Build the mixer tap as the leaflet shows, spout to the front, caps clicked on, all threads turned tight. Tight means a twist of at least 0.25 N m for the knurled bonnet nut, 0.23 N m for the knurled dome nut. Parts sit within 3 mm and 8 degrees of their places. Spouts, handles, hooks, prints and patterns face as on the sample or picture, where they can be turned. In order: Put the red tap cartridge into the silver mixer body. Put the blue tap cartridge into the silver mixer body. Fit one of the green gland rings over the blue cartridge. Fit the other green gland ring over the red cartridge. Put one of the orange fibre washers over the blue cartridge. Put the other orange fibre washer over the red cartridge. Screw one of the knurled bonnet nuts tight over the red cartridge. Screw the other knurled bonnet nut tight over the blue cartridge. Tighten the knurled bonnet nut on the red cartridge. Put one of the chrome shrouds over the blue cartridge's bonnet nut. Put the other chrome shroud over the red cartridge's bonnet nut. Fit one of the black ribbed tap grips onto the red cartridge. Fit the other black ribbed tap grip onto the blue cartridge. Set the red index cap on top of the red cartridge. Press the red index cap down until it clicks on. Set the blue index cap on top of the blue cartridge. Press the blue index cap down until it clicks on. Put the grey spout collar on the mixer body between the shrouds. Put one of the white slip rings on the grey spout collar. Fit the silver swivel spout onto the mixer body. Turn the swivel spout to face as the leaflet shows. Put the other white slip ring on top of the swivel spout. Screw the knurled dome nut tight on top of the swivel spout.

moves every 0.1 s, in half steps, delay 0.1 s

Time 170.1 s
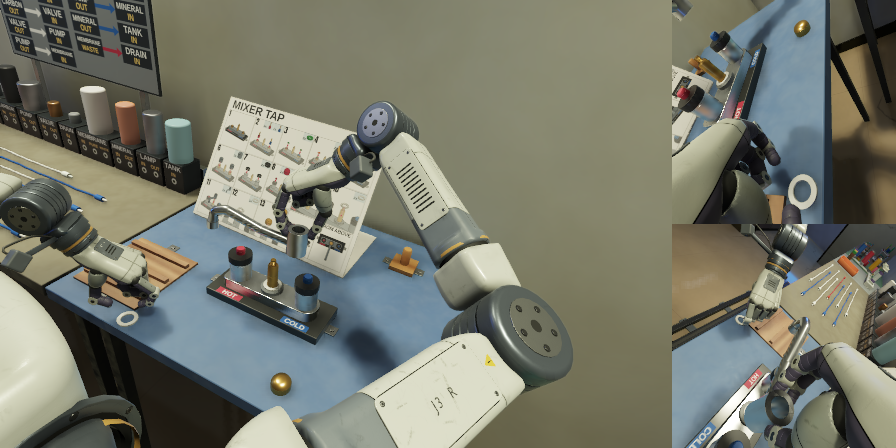C532 R495592386494600498401495514026t514527624i523569625m506566625r490543556l478542551e552574318 L422637374500600500400500492026t517482607i516425608m506456574r490460566l479461559e319567365

R460504527505456503500
R460508527503458504500
R466514524503468504500
R471518521502478502500
R484514511
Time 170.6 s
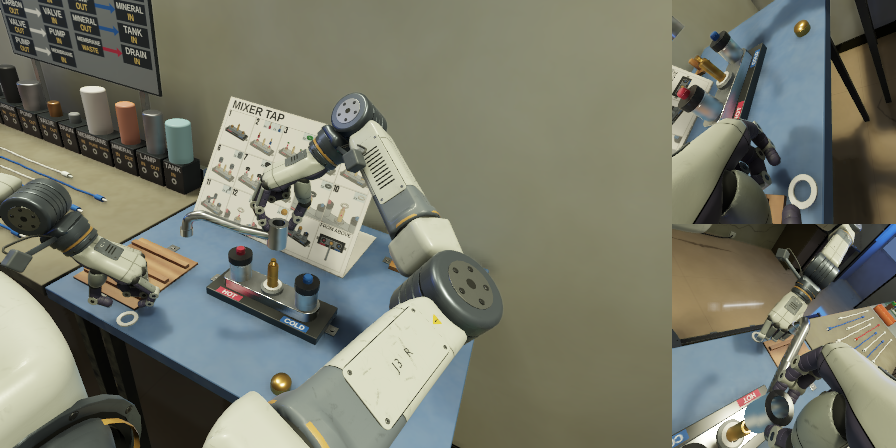C532 R486595392493600498402492484026t514527624i523569625m506566625r490543556l478542551e540575329 L422637374500600500400500492026t517482607i516425608m506456574r490460566l479461559e319567365

R494506503500496500500
hold
hold
hold
hold
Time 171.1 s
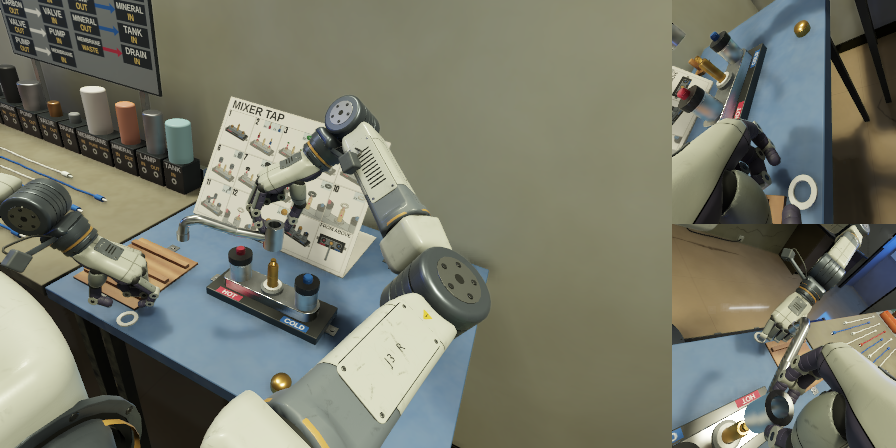C532 R486596393493600498402493482026t514527624i523569625m506566625r490543556l478542551e539575330 L422637374500600500400500492026t517482607i516425608m506456574r490460566l479461559e319567365

hold
R498498500
hold
hold
R500498500
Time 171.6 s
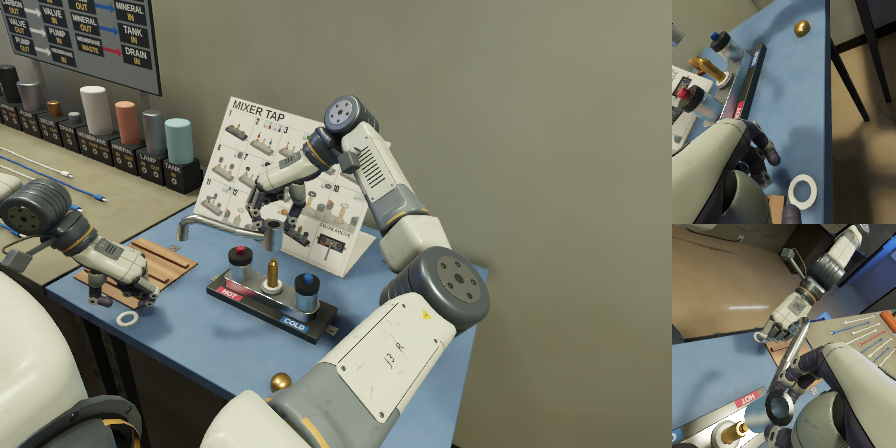C532 R485596393493600498402493482026t514527624i523569625m506566625r490543556l478542551e539575330 L422637374500600500400500492026t517482607i516425608m506456574r490460566l479461559e319567365

hold
hold
R502514502502500498500
R503532504503500495500e505508495
R502550502e507514495
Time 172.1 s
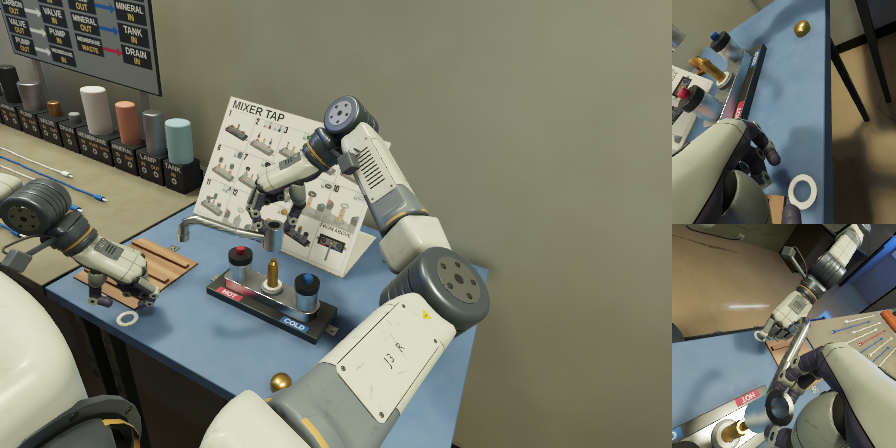C532 R486598393495600499402495482026t514527624i523569625m506566625r490543556l478542551e539576330 L422637374500600500400500492026t517482607i516425608m506456574r490460566l479461559e319567365

R502552502
R502544500
R500532500
R500526500
R500526500
